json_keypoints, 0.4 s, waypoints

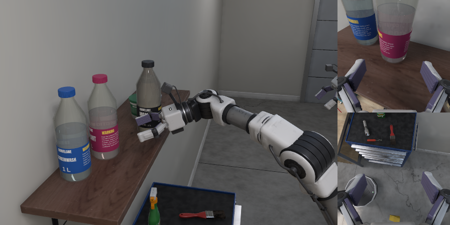R 584 -221 1557, 37 52 -77, 83 -56 3, 96. L 589 629 1643, 38 87 -31, 92 -40 0, 96. Camera -228 1028 2068, 79 -49 -38, -53 -85 0
{"right": {"points": [539.0, -282.9, 1649.7, 535.8, -188.5, 1555.7, 631.9, -253.5, 1558.8]}, "left": {"points": [543.2, 524.2, 1680.5, 642.4, 605.2, 1643.6, 536.3, 652.0, 1643.2]}}

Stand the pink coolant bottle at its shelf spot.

{"right": {"points": [538.8, -282.5, 1649.8, 535.7, -187.9, 1555.9, 631.8, -252.9, 1559.0]}, "left": {"points": [585.9, 621.3, 1680.0, 685.7, 701.4, 1642.8, 579.9, 749.0, 1642.4]}}
